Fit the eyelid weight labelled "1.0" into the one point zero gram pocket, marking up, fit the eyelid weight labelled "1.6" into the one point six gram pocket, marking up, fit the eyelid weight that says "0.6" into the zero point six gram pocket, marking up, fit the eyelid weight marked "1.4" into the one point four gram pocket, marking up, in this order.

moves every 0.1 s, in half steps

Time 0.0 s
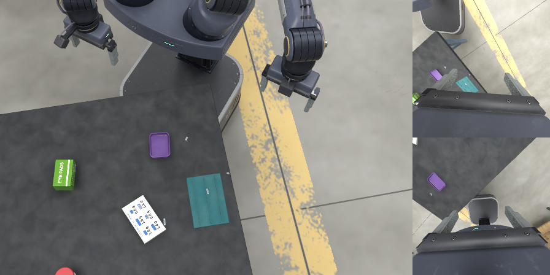C565 R436782441500600500412500547110e425715518 L559775404500600500588500453110e552714482

R500498502 L500498502500500500460
L494502504502494498460
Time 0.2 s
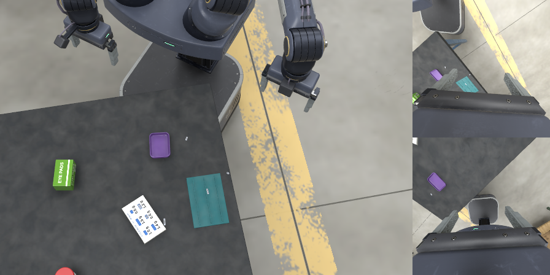C565 R436782441500600500412500547110e425715518 L559775404500600500588500453110e552714482

L488510504504486498460
R498500504 L476518506508478496500
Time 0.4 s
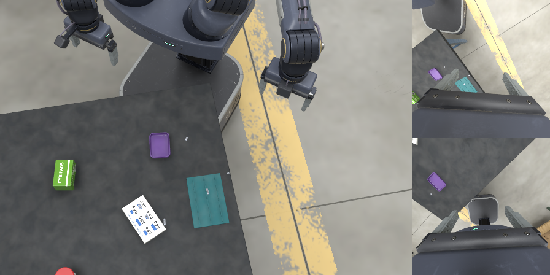C565 R436782441500600500412500547110e425715518 L558776404501600502591500459096e552714482

L466526506510470496460
L458534506512466496460
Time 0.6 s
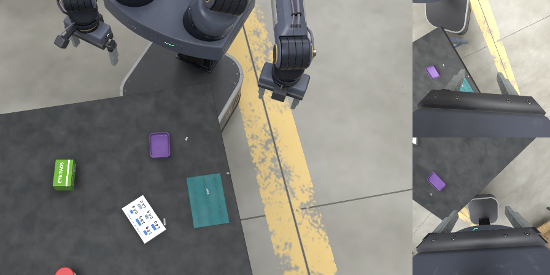C565 R436782441500600500412500547110e425715518 L554779405502600506595500470067e551715480

L452540508514464496460
L450540508514466498460
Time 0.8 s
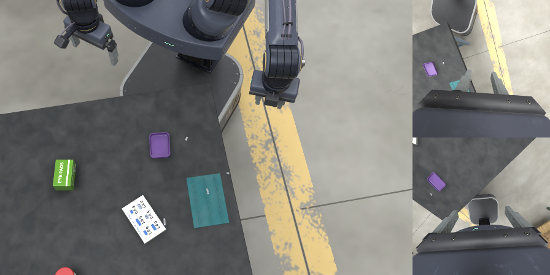C565 R436782441500600500412500547110e425715518 L549784405502599512598500482038e551715477

L450540506514466498474
L448540506514466500500
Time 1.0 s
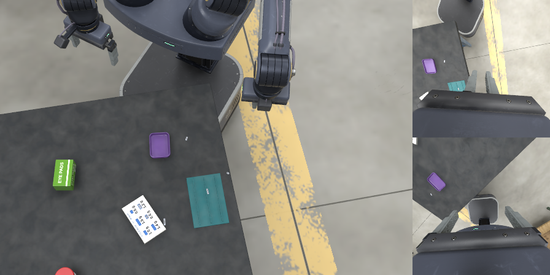C565 R436782441500600500412500547110e425715518 L544788406501598517600500494019e550716474

L448542506514466500500
L448540508512464502500
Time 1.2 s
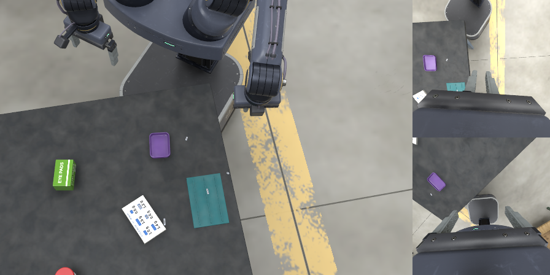C565 R436782441500600500412500547110e425715518 L539793406499597522600500507019e549718470

L448540508512464502500
L446540506514466504500
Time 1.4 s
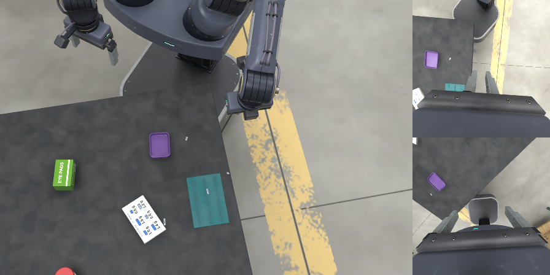C565 R436782441500600500412500547110e425715518 L533797407495596526598500520019e548719467

L446542504514466504500
L448542504512464504500
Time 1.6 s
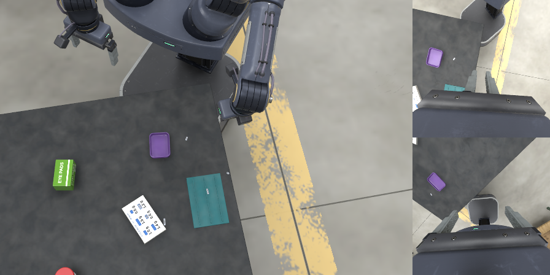C565 R436782441500600500412500547110e425715518 L528802407490595531595500532019e547720463

L448540506512466506500
L446542506512466506500
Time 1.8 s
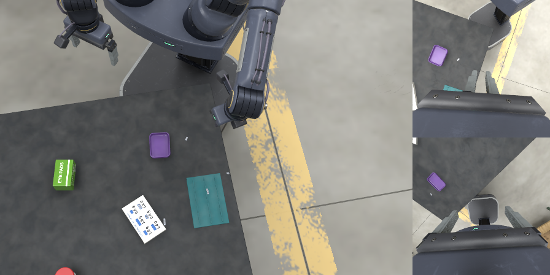C565 R436782441500600500412500547110e425715518 L522806407484593533590500543019e546722460

L448542504512466506500
L446542502510464508500
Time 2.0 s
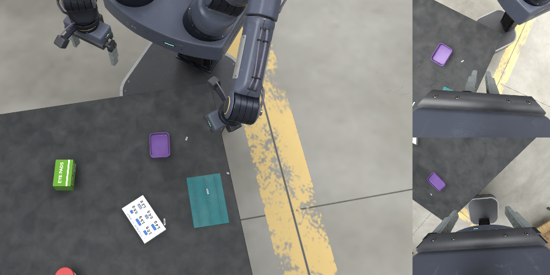C565 R436782441500600500412500547110e425715518 L517811407478591535584499554019e545723457

L446542502510464510500
L448542504510464510500
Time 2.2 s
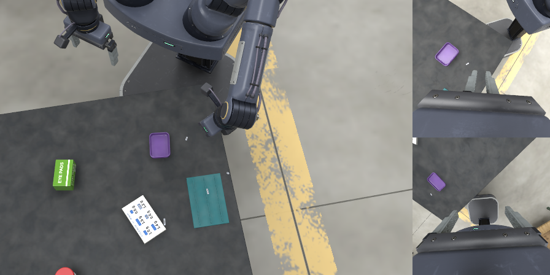C565 R436782441500600500412500547110e425715518 L511816407471589535576500565019e544725454

L450542502508466510500
L450546502508464510500
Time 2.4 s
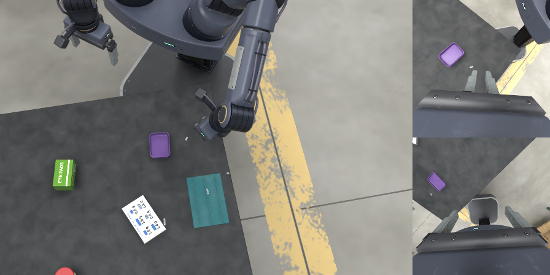C565 R436782441500600500412500547110e425715518 L506820407463587534568500574019e543726452

L450548500508464512500
L456548500508466512500
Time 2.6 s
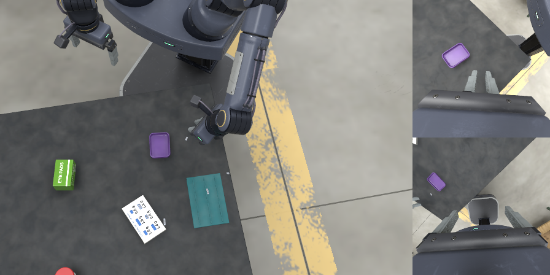C565 R436782441500600500412500547110e425715518 L501825407456584531558500582019e543728450

L460550500506466512500
L468546500506464512500
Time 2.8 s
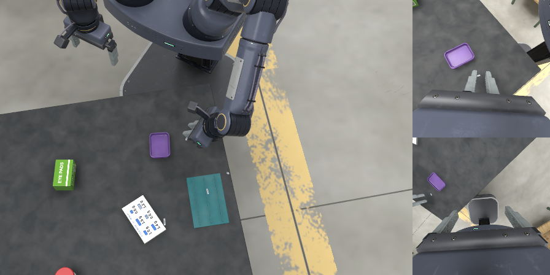C565 R436782441500600500412500547110e425715518 L497831407449581528547500588019e543730447

L478540500504464512500
L488530500504470510500
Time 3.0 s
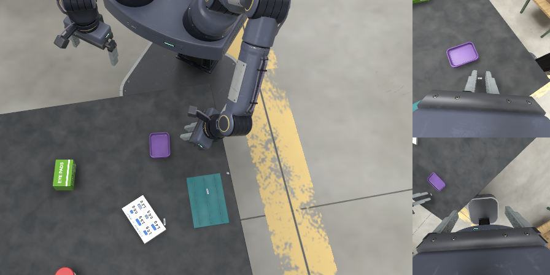C565 R436782441500600500412500547110e425715518 L495835407442578522535500594019e544732446

L494520500502482508500
L496508500500492504500
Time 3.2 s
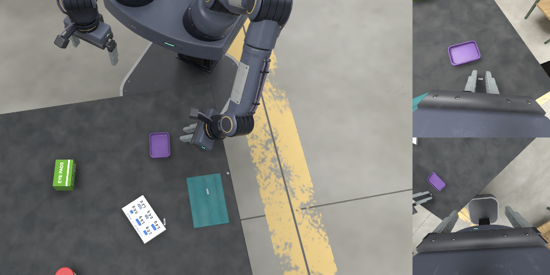C565 R436782441500600500412500547110e425715518 L495837406439577520531500595019e546733445

L498504502
hold
hold
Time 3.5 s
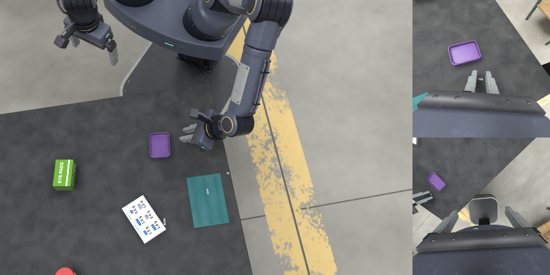C565 R436782441500600500412500547110e425715518 L495837406439577519530500595019e546733445

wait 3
L500496504
hold
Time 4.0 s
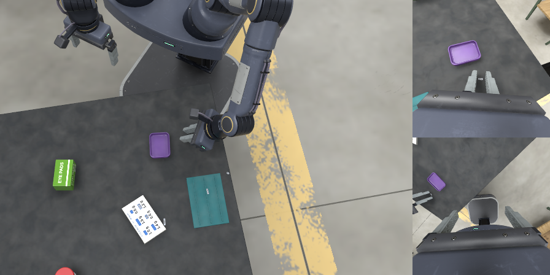C565 R436782441500600500412500547110e425715518 L495837407439577519530500595019e546733445

hold
hold
L498504502
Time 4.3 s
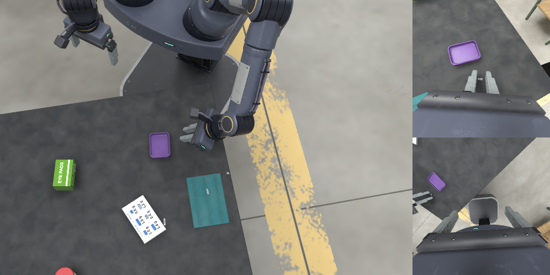C565 R436782441500600500412500547110e425715518 L495837407439577519530500595019e546733445

L498510502
L498512502
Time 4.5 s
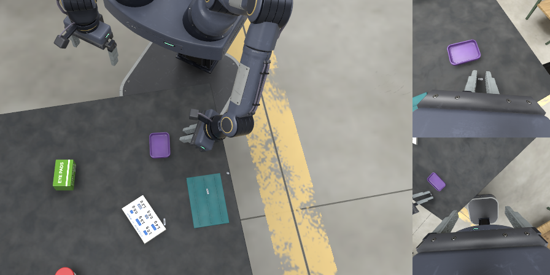C565 R436782441500600500412500547110e425715518 L495839407439577519530500595019e546734444

L500510502
L500506502
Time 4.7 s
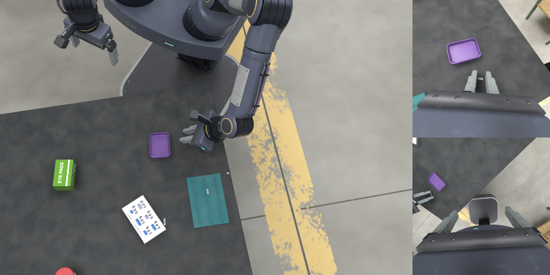C565 R436782441500600500412500547110e425715518 L495840407439577519530500595019e546734444

hold
L500500502
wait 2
L500500502
L500502502
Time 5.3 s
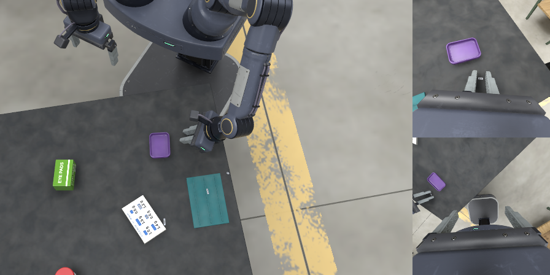C565 R436782441500600500412500547110e425715518 L495840407439577519530500595019e546735443

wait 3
L500500502500500500490
hold
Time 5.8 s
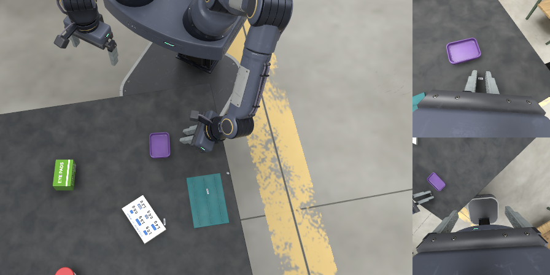C565 R436782441500600500412500547110e425715518 L495840407439577519530500595019e546735443

hold
hold
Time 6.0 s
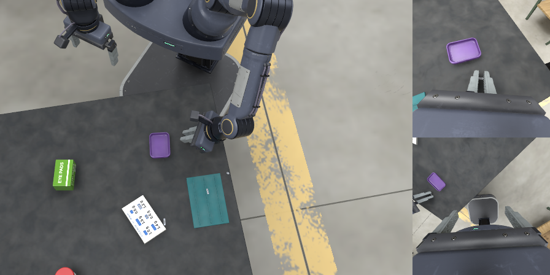C565 R436782441500600500412500547110e425715518 L495840406439576519530500595011e546735443

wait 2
L498490502
L498478500500498500500
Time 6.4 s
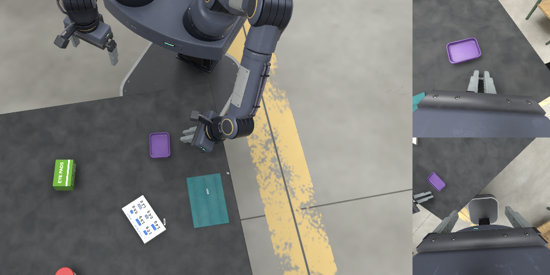C565 R436782441500600500412500547110e425715518 L495839406439577520530500595011e546735443

L492460486498490500500
L486450466498482500500
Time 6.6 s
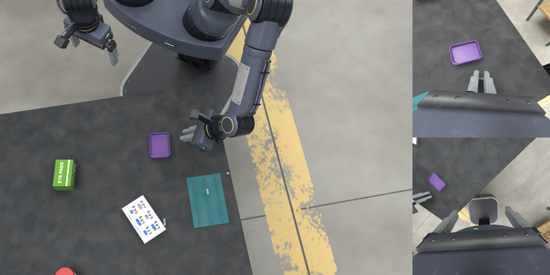C565 R436782441500600500412500547110e425715518 L494836405438577518527500596011e546733445

L474452438500474500500
L466462414500470500500
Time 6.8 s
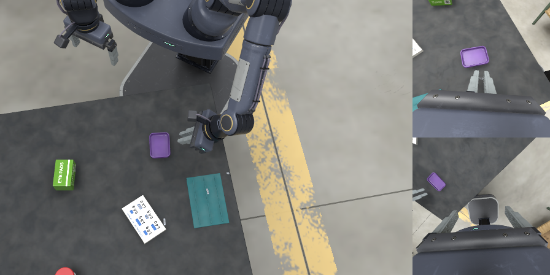C565 R436782441500600500412500547110e425715518 L492831399437577512519500598011e545731446

L460474400500468500500
L458482398500468500500
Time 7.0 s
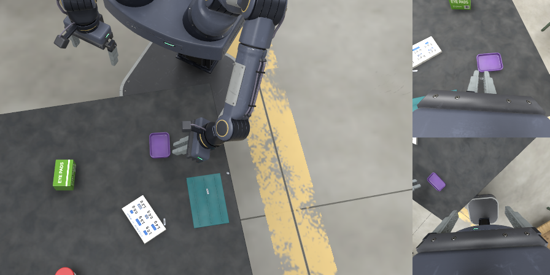C565 R436782441500600500412500547110e425715518 L488828389436577505508500600011e542733444

L460490398500468500500
L460492396498468500500
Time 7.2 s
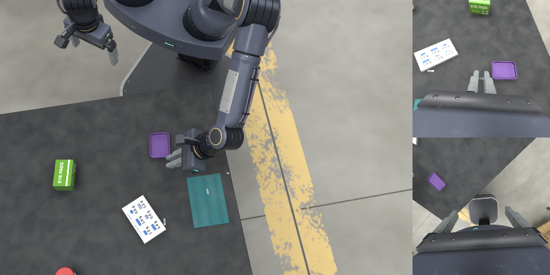C565 R436782441500600500412500547110e425715518 L484827378436577498496499600011e538736440

L460496396498468500500
L460498394498466500500
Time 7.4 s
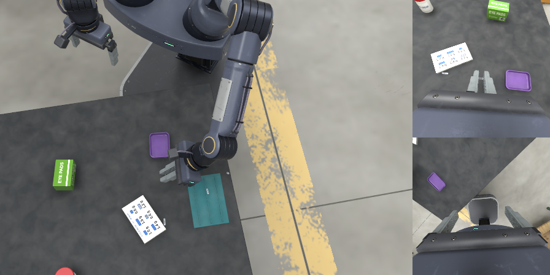C565 R436782441500600500412500547110e425715518 L480827367437577491485500599011e533739437

L462502396498466500500
L462504396498466500500
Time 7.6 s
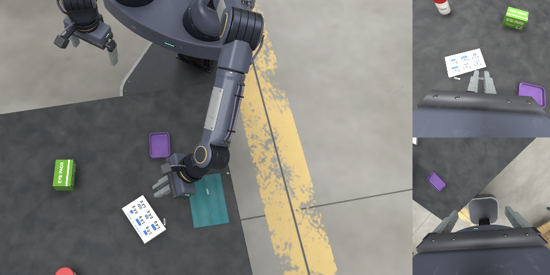C565 R436782441500600500412500547110e425715518 L476827356438577483474500597011e529744433

L462510396498466500500
L464518402498468500500
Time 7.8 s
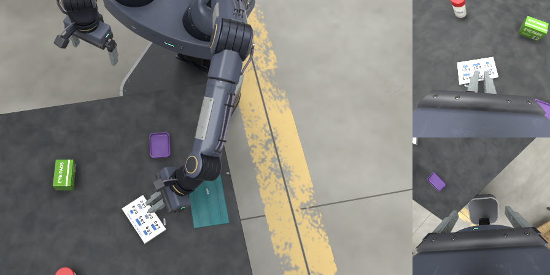C565 R436782441500600500412500547110e425715518 L472828345441577476463500593011e523750429

L472530422498468500500
L484540448498468500500
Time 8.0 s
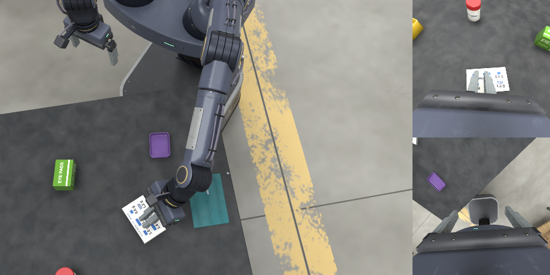C565 R436782441500600500412500547110e425715518 L468831336444577470453500588011e518757426

L492536472498476500500
L498526490498486500500
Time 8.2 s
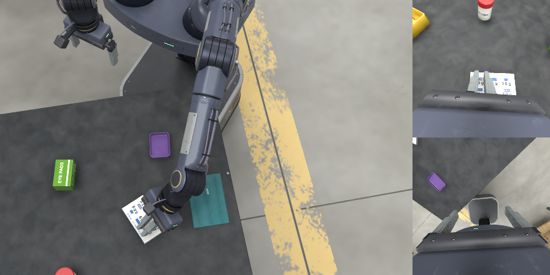C565 R436782441500600500412500547110e425715518 L467835333447577465445500583011e515760425

L502514498
L502506504500498500500
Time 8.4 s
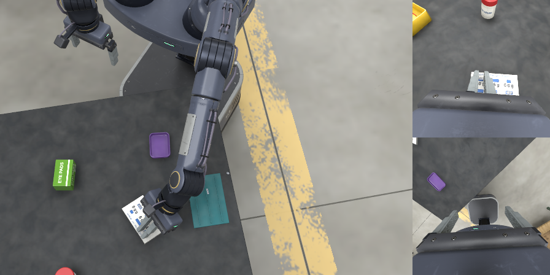C565 R436782441500600500412500547110e425715518 L467837332447577463443500582011e515760424

hold
hold
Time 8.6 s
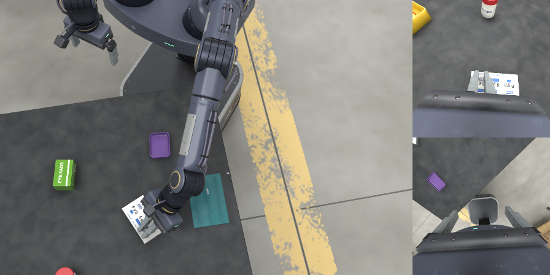C565 R436782441500600500412500547110e425715518 L467837332447577463443500582011e515760424

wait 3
L500500502
L502502500
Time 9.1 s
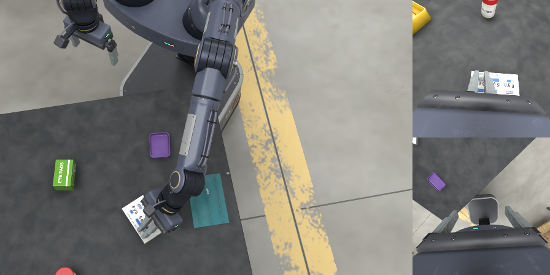C565 R436782441500600500412500547110e425715518 L468837332448577463443500582011e515760424

hold
hold
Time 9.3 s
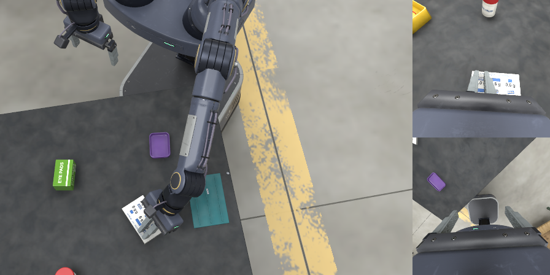C565 R436782441500600500412500547110e425715518 L468838332448577463443500582011e515761424

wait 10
L500496504500500500508
hold
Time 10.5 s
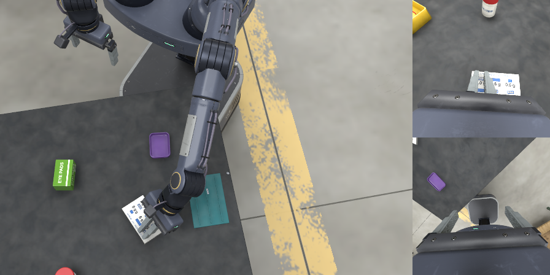C565 R436782441500600500412500547110e425715518 L468838332448577463443500582011e515761424

hold
hold
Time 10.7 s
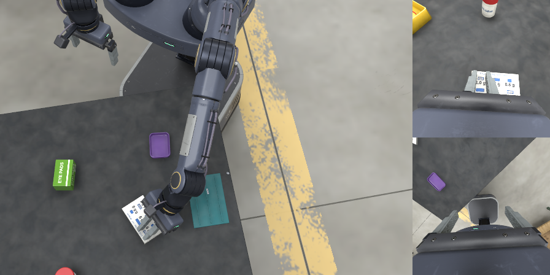C565 R436782441500600500412500547110e425715518 L468837332447577463443500582019e515761424

hold
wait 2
L502490508
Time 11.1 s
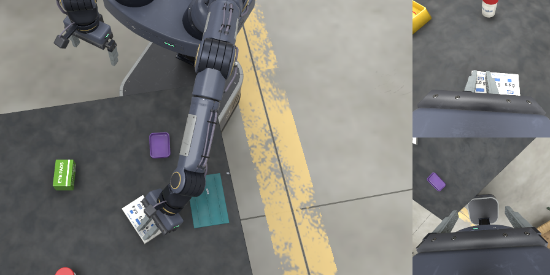C565 R436782441500600500412500547110e425715518 L468837332447577463443500582019e515761424

L506484518498500500508
L516482536498500502500
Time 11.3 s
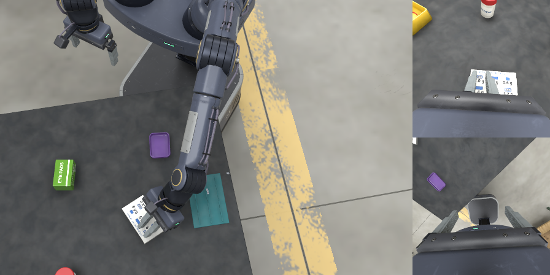C565 R436782441500600500412500547110e425715518 L469836334447576463443501582019e516758425

L526488554496500506500
L534496564494500508500
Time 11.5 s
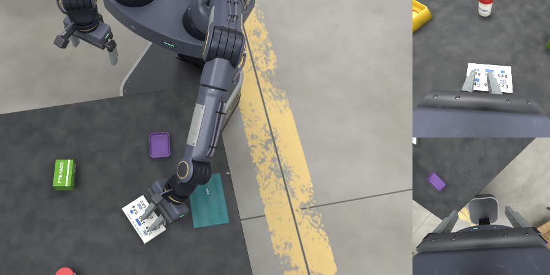C565 R436782441500600500412500547110e425715518 L472835340446574461442500582027e520752428

L532504564494500508500
L522512548496500506500
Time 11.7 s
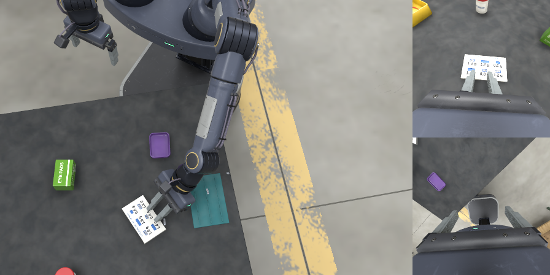C565 R436782441500600500412500547110e425715518 L475836346444572460442501582027e527748430

L510514526498500504500
L500514510
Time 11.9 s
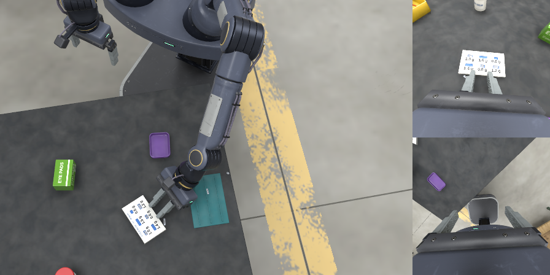C565 R436782441500600500412500547110e425715518 L476838348443571459442500582027e531747431

L496510502
L490504498
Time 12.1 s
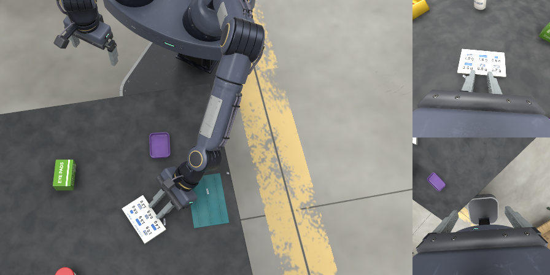C565 R436782441500600500412500547110e425715518 L475839348443571459442500582027e531748430

L488500494
L486498492
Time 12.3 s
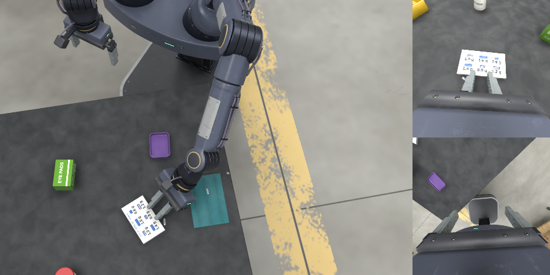C565 R436782441500600500412500547110e425715518 L474839347443571459442500582027e530749430

L486498492
L488498494
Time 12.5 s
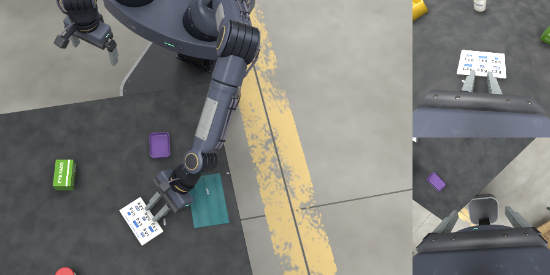C565 R436782441500600500412500547110e425715518 L473839346443571459442500582027e528749429

L490498496
hold
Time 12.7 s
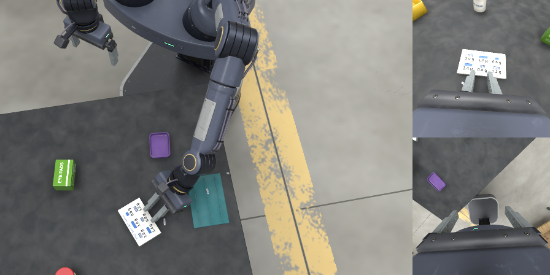C565 R436782441500600500412500547110e425715518 L472839346443571459442500582027e527750429

hold
L498498502
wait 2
L500494502
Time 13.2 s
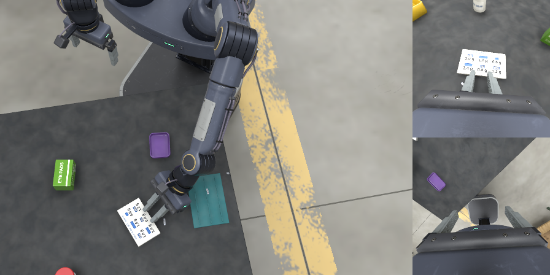C565 R436782441500600500412500547110e425715518 L471839345443571459442500582027e527750429

L500488502498502500500
L502476502498510500500
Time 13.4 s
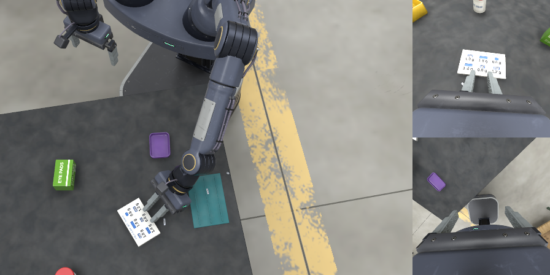C565 R436782441500600500412500547110e425715518 L471838345442571459443500582027e527750429

L504470502500520500500
L516468494500530500500
